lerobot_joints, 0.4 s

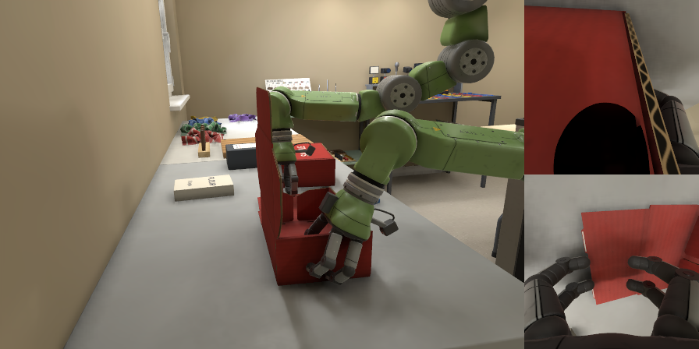R joints 12 -10 62 41 153 119 40, 508 -230 15, 1 24 -97, 2 97 24, 47, tips 19 -35 132, 18 29 130, -18 28 130, -18 -34 131. L joints -8 -27 49 77 20 -84 -57, 525 151 15, 48 1 -88, 0 100 1, 4, tips 19 13 131, 18 -7 130, -18 -8 130, -18 13 130. Torso joints 726. Base. Camera 666 675 346, -10 -96 -28, -99 12 -4
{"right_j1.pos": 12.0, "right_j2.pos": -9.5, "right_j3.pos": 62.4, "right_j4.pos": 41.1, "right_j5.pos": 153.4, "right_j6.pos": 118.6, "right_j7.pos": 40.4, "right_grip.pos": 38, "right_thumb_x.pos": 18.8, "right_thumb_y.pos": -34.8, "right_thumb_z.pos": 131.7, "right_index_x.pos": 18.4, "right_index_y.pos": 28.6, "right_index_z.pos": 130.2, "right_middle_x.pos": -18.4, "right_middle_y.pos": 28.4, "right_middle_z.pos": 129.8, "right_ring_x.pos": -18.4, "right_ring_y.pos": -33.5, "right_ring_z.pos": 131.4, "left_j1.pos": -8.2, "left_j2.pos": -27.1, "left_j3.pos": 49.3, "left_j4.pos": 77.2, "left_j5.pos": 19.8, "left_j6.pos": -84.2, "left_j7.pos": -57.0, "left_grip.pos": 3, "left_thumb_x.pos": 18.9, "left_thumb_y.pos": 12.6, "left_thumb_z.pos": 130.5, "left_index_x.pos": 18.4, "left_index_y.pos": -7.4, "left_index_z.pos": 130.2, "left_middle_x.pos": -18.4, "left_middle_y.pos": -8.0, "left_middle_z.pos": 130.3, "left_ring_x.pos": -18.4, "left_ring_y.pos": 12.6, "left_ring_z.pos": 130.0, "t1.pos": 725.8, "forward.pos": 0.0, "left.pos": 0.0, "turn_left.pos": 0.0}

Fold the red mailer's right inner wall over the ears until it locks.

{"right_j1.pos": 6.2, "right_j2.pos": -13.2, "right_j3.pos": 70.1, "right_j4.pos": 43.8, "right_j5.pos": 145.2, "right_j6.pos": 126.3, "right_j7.pos": 42.4, "right_grip.pos": 24, "right_thumb_x.pos": 18.6, "right_thumb_y.pos": -27.0, "right_thumb_z.pos": 129.5, "right_index_x.pos": 18.4, "right_index_y.pos": 22.2, "right_index_z.pos": 128.5, "right_middle_x.pos": -18.4, "right_middle_y.pos": 22.1, "right_middle_z.pos": 128.1, "right_ring_x.pos": -18.4, "right_ring_y.pos": -22.2, "right_ring_z.pos": 127.9, "left_j1.pos": -8.4, "left_j2.pos": -27.3, "left_j3.pos": 47.8, "left_j4.pos": 77.2, "left_j5.pos": 18.2, "left_j6.pos": -80.8, "left_j7.pos": -57.3, "left_grip.pos": 0, "left_thumb_x.pos": 18.6, "left_thumb_y.pos": -0.7, "left_thumb_z.pos": 121.4, "left_index_x.pos": 18.4, "left_index_y.pos": 11.4, "left_index_z.pos": 115.9, "left_middle_x.pos": -18.4, "left_middle_y.pos": 11.2, "left_middle_z.pos": 115.9, "left_ring_x.pos": -18.4, "left_ring_y.pos": -7.3, "left_ring_z.pos": 116.7, "t1.pos": 725.1, "forward.pos": 0.0, "left.pos": 0.1, "turn_left.pos": 0.0}
